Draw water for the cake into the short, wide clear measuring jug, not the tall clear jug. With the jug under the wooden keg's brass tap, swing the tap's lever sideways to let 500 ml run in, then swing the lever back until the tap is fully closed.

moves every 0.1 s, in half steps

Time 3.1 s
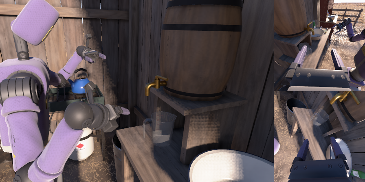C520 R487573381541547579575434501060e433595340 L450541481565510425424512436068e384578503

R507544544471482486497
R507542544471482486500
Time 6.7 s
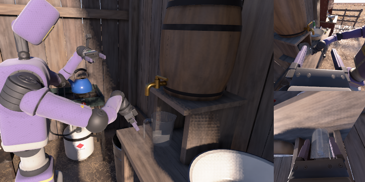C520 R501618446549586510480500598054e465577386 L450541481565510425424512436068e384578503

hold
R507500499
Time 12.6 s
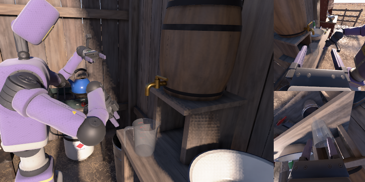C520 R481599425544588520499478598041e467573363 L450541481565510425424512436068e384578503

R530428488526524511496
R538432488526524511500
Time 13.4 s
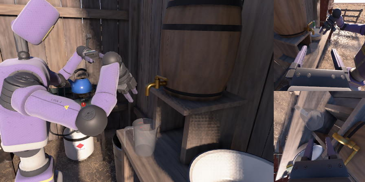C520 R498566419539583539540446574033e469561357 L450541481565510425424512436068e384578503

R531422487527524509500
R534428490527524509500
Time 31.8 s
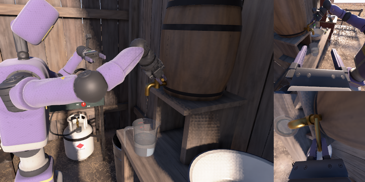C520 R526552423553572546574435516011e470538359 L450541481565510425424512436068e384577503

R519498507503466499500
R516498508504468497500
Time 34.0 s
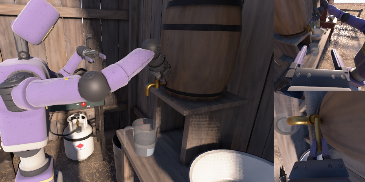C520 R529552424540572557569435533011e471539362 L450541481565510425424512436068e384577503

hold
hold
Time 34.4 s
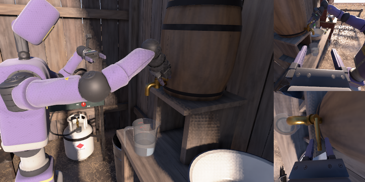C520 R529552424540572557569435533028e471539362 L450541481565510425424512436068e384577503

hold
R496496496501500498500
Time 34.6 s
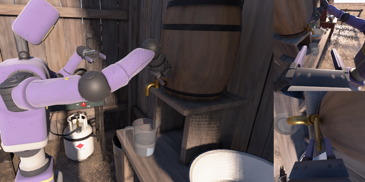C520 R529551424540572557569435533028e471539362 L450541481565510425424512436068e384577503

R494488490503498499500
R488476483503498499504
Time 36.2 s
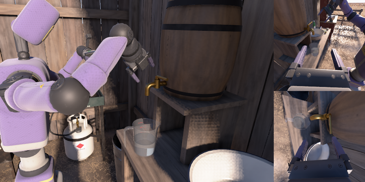C520 R507540409540571558568434533068e462538342 L450541481565510425424512436068e384577503

hold
hold
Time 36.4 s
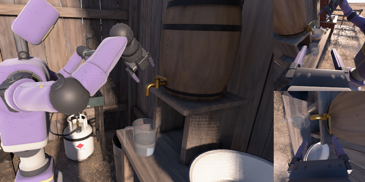C520 R507540409540571558568434533068e462538342 L450541481565510425424512436068e384577503

hold
hold
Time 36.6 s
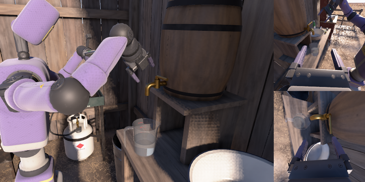C520 R507540409540571558568434533068e462538342 L450541481565510425424512436068e384577503

hold
hold
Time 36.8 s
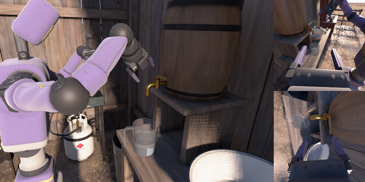C520 R507540409540571558568434533068e462538342 L450541481565510425424512436068e384577503

hold
hold
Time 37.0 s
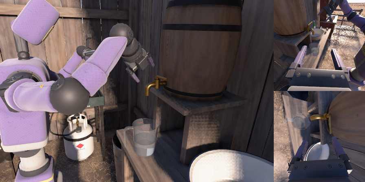C520 R507540409540571558568434533068e462538342 L450541481565510425424512436068e384577503

hold
hold
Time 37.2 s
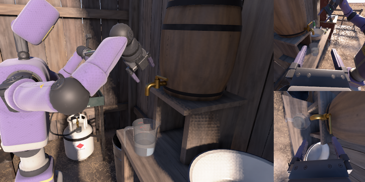C520 R507540409540571558568434533068e462538342 L450541481565510425424512436068e384577503

done
